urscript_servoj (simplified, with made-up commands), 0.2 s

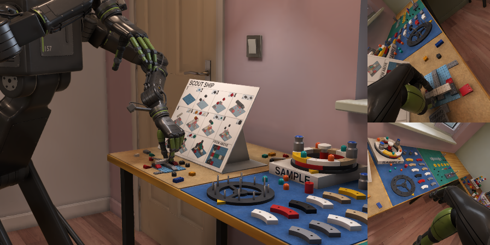R joints 75 43 -57 117 -125 99 -120, 492 -166 347, 0 0 -100, 100 0 0, 96, tips 15 -12 123, 21 106 124, 4 106 125, -13 107 122, -28 104 102. L joints 53 43 -91 104 21 -46 60, 450 115 29, 2 -2 -100, -90 43 -3, 4, tips 14 -32 124, 16 -57 125, 7 -45 63, -10 -43 56, -22 -42 51. Torso joints 467. Base. Camera 1139 -1252 416, -41 89 -17, 91 42 -1
right: servoj([1.3035, 0.7526, -0.9901, 2.0380, -2.1838, 1.7264, -2.0992])
right: rq_move(0)
right: set_thumb([0.015, -0.012, 0.123])
right: set_index([0.021, 0.106, 0.124])
right: set_middle([0.004, 0.106, 0.125])
right: set_ring([-0.013, 0.107, 0.122])
right: set_little([-0.028, 0.104, 0.102])
left: servoj([0.9175, 0.7577, -1.5930, 1.8227, 0.3679, -0.8098, 1.0506])
left: rq_move(244)
left: set_thumb([0.014, -0.032, 0.124])
left: set_index([0.016, -0.057, 0.125])
left: set_middle([0.007, -0.045, 0.063])
left: set_ring([-0.010, -0.043, 0.056])
left: set_little([-0.022, -0.042, 0.051])
set_torso([0.467])
set_base([0.000, 0.000, 0.0000])

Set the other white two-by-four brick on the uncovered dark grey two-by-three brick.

right: servoj([1.3036, 0.7522, -0.9902, 2.0371, -2.1839, 1.7262, -2.0996])
left: servoj([0.9406, 0.7562, -1.6147, 1.8079, 0.4095, -0.7731, 0.9903])
left: rq_move(255)
left: set_thumb([0.016, -0.047, 0.120])
left: set_index([0.018, -0.043, 0.120])
set_base([0.000, 0.000, -0.0003])
